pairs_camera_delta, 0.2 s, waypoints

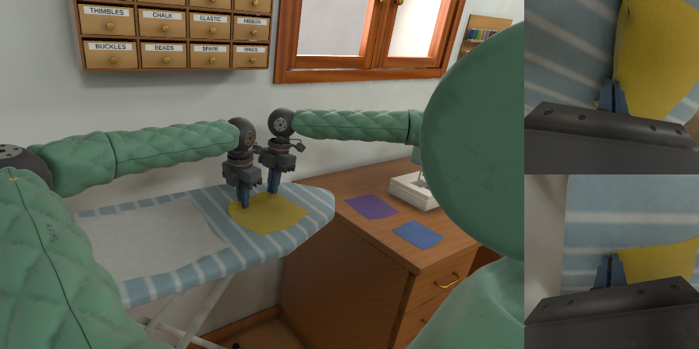R 32 45 1067, -13 94 31, 72 31 -62, 5. L -52 81 975, 4 88 48, 72 31 -62, 2. Camera 1353, 7 -91 -41

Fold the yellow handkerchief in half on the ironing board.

R: position x=-1 y=+0 z=+1 rotation rx=+0.1 ry=+0.0 rz=+0.0 grip=-5 | L: position x=-1 y=+1 z=+0 rotation rx=+0.1 ry=-0.1 rz=+0.1 grip=+2
